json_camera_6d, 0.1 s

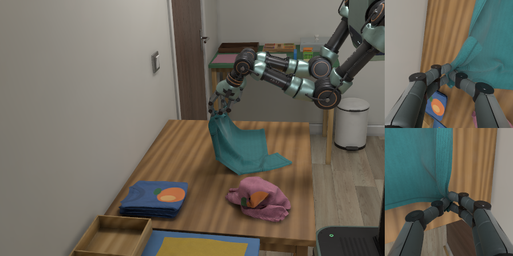R 160 -114 2030, -37 88 30, -92 -40 2, 0, tips 0 -7 146, 12 6 147, -12 6 147. L 89 -62 1726, -42 73 55, 90 41 14, 0, tips 0 8 145, 12 -3 147, -12 -5 147. Base. Camera 861, -7 -92 -39
{"right": {"position": [0.160, -0.114, 2.030], "rotation": [-0.136, 0.264, -0.955, -0.917, -0.398, 0.021], "gripper": 0.000, "thumb": [0.000, -0.007, 0.146], "index": [0.012, 0.006, 0.147], "middle": [-0.012, 0.006, 0.147]}, "left": {"position": [0.089, -0.062, 1.726], "rotation": [0.117, -0.552, 0.825, 0.902, 0.407, 0.145], "gripper": 0.000, "thumb": [0.000, 0.008, 0.145], "index": [0.012, -0.003, 0.147], "middle": [-0.012, -0.005, 0.147]}, "base": [0.000, 0.000, 0.000]}

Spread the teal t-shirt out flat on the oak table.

{"right": {"position": [0.159, -0.112, 2.030], "rotation": [-0.136, 0.264, -0.955, -0.917, -0.398, 0.021], "gripper": 0.000, "thumb": [0.000, 0.018, 0.132], "index": [0.012, -0.013, 0.137], "middle": [-0.012, -0.012, 0.137]}, "left": {"position": [0.089, -0.061, 1.727], "rotation": [0.117, -0.552, 0.826, 0.902, 0.407, 0.145], "gripper": 0.000, "thumb": [0.000, -0.015, 0.132], "index": [0.012, 0.016, 0.136], "middle": [-0.012, 0.014, 0.137]}, "base": [0.000, 0.000, 0.000]}
